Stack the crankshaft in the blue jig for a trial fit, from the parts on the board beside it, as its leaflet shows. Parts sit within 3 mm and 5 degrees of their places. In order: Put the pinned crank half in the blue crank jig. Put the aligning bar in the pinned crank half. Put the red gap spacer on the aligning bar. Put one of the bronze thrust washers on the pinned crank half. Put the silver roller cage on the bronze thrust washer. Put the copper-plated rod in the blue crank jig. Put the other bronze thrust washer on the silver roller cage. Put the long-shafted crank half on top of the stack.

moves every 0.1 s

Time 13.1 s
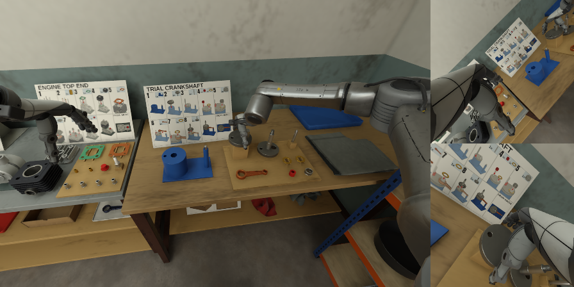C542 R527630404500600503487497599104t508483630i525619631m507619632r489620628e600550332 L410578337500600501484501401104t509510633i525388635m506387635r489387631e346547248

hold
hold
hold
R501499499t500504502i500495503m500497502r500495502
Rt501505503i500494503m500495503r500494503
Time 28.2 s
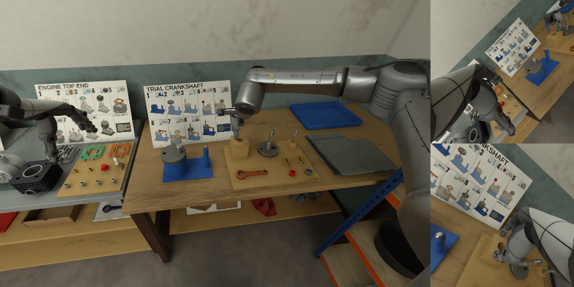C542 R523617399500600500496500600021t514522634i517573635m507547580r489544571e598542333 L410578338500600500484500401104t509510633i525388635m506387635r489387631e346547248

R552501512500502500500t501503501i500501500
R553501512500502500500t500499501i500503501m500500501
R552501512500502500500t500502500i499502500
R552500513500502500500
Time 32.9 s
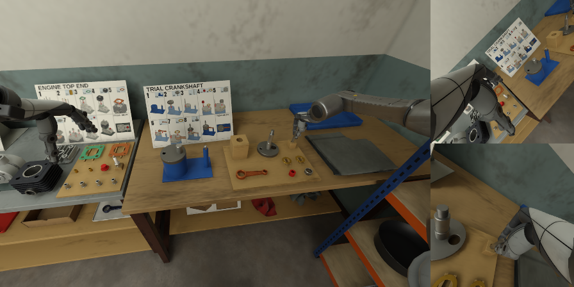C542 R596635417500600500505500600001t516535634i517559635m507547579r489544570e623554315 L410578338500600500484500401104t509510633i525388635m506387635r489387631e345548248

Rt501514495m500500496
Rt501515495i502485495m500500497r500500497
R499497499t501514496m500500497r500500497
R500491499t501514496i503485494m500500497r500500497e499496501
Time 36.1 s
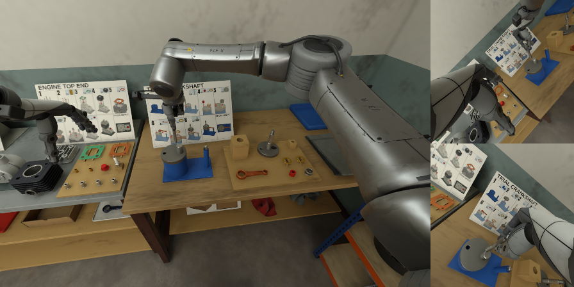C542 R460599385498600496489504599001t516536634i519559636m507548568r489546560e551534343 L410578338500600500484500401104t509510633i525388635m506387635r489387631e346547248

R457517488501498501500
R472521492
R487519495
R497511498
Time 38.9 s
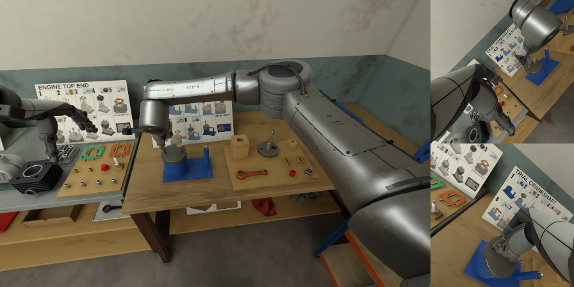C542 R450621381497600504487496599001t516537634i517559636m507549568r489546560e538545343 L410578338500600500484500401104t509510633i525388635m506387635r489387631e346547248

R501504499
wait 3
Rt501507498i501492497
Rt500499500i500499500
Ri500501500
hold
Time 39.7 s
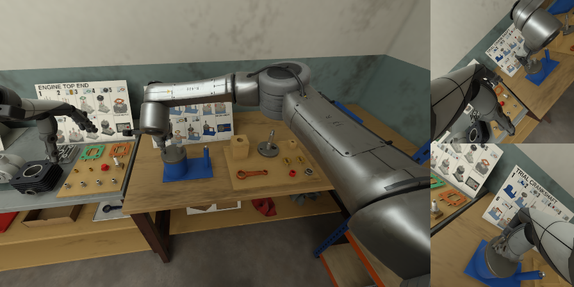C542 R449621381497600504487496599003t516535634i517561636m507549568r489546560e538546343 L410578338500600500484500401104t509510633i525388635m506387635r489387631e346548248

Rt500499500i500501500
Ri500501500
Rt499495500i499505500
Rt499492500i499511499m500500502r500498505
Ri499510499m500497505r500497507
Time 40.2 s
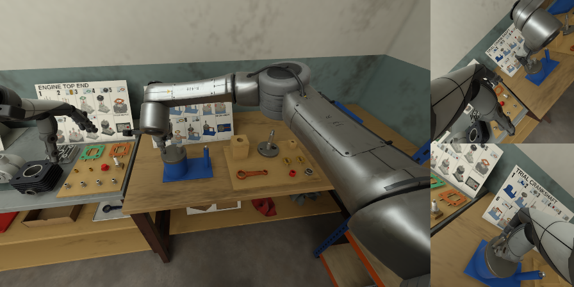C542 R449621381497600504487496599013t515529634i517568636m507549569r489545563e538546343 L410578338500600500484500401104t509510633i525388635m506387635r489387631e346548248

Rt499497500i499506499m500498509r500498508
Rt500501500m500499505r500499506
Rm500500503
R501496499t500503500m500500502r500500502
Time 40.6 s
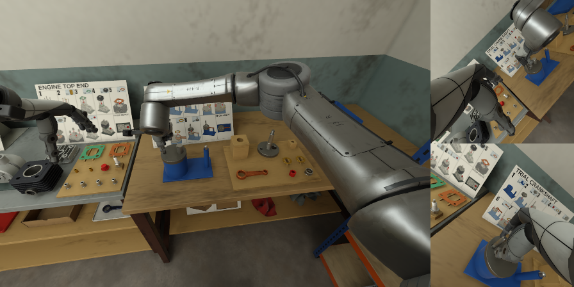C542 R449621381497600504487496599014t515529634i516572635m507547576r489543570e538546343 L410578338500600500484500401104t509510633i525388635m506387635r489387631e346548248

R501490499m500499504
R501482499m500500502
R501475499498500498500m500500502
R501474499497501498500m499501502r500500501
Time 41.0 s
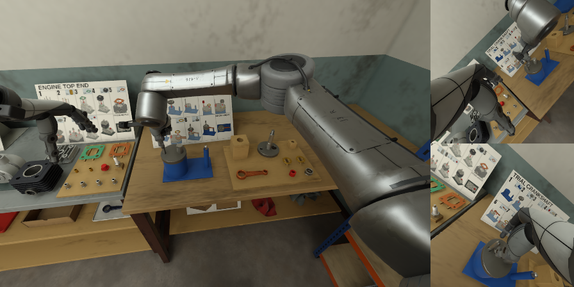C542 R449613381499600502487498599012t515530634i516572635m507546578r489544571e538542342 L410578338500600500484500401104t509510633i525388635m506387635r489387631e346548248

R501479500498501498500
R501486500499500499500
hold
hold
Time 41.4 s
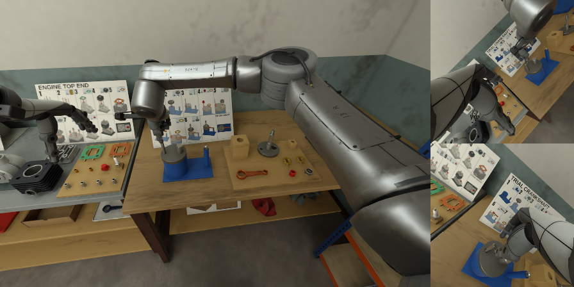C542 R449609381500600501487499599012t515530634i516572635m506547580r489544572e538539342 L410578338500600500484500401104t509510633i525388635m506387635r489387631e346548248

hold
Rt500499501i500502501m500500501
Rt498490502i500511502m500501510
Rt496476502i502522502m499516537
Rt495468500i505531500m498539551
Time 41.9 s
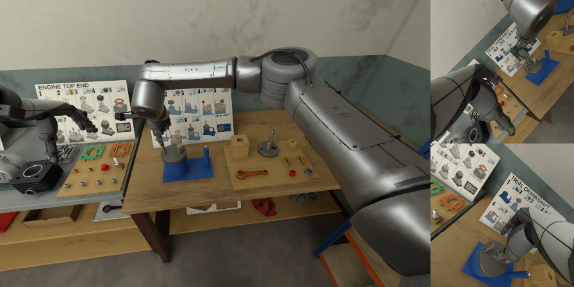C542 R449609381500600501487499599039t512515637i517588638m505552605r489544572e538539342 L410578338500600500484500401104t509510633i525388635m506387635r489387631e346548248

Rt495469497i505528498m500561542
Ri507518497m501552519
Ri505508498m502528502
Rm501511499
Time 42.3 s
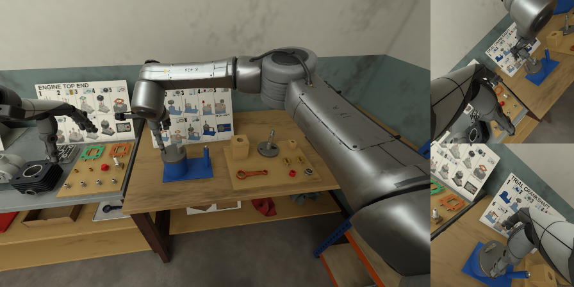C542 R449609381500600501487499599102t509490633i524609636m506610635r489544572e538539342 L410578338500600500484500401104t509510633i525388635m506387635r489387631e346548248

Rm501504500
R507500499t501505501i501500500m500495501
R515502498t501509501i501497500m500490501
R528504498t502511500i501494499m500488500
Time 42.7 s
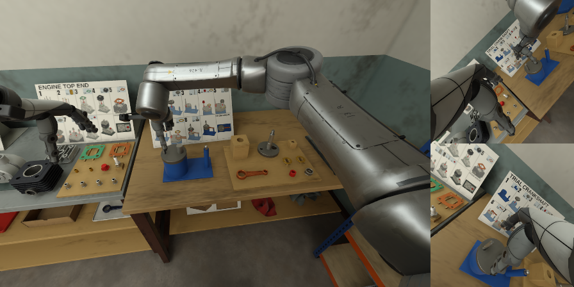C542 R453610381500600501487499599092t510497634i525605637m507605636r489544572e541538342 L410578338500600500484500401104t509510633i525388635m506387635r489387631e347548248

R542507497t502510500i500494499m500489500
R551509496t502509500m500489500
R555510496t502510500i500496499m500489500
R555510496499500499500t502511500i500493500m500489500
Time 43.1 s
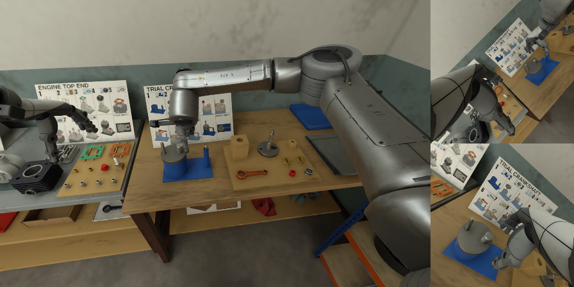C542 R474614380499600501487499599069t512509634i525598636m507591636r489544572e559538343 L410578338500600500484500401104t509510633i525388635m506387635r489387631e346548248

R555510496t502511500i500491500m500489500
R556511496t502510500i500489500m500495500
R556511496t501508500i500489500m500495500
R556510497t500502500i500489500m500496500
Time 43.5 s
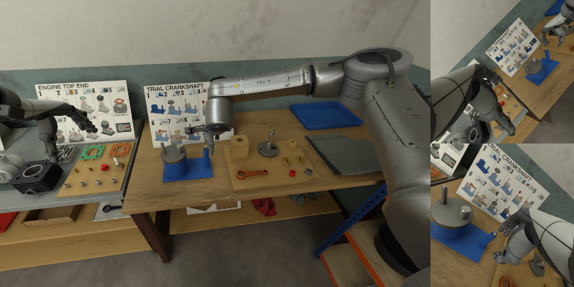C542 R495618378500600501487499599049t514520634i525587636m507583636r489544572e580538340 L410578338500600500484500401104t509510633i525388635m506387635r489387631e346547248

R555511497t500502500i500496500
R555511496t500498500m500499500
R555511496t500504499i500498499m500498499r500500499
R555511496t500500501i500497500m500500499r501500500
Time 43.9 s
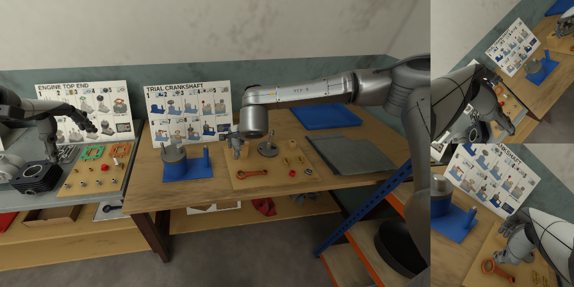C542 R521624377500600501487499599042t514521634i525581635m507579635r489544571e600539332 L410578338500600500484500401104t509510633i525388635m506387635r489387631e346547248

R555511496t500502500i500498500m500499500
R555511496t500506500i500497500m500497500r500500498
R555511496t500501500i500499500m500501501r499500500
R554511496t500499500i501500500e531496472
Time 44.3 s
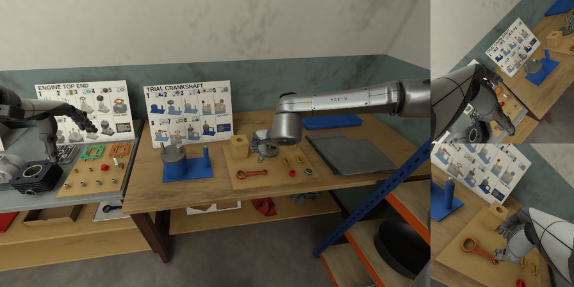C542 R545629375500600500487500599038t514524634i525578635m507578635r489544571e618539319 L410578338500600500484500401104t509510633i525388635m506387635r489387631e346548248

R554511496i500501500r500500501
R554510496m500501500
R555511496
R554511497
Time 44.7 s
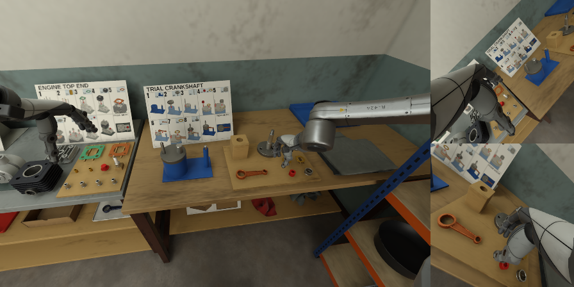C542 R568634374500600500487500599041t514522634i525579635m507580636r489544571e630537306 L410578338500600500484500401104t509510633i525388635m506387635r489387631e346548248

R553511496
R542512497
R525515498
R511513498
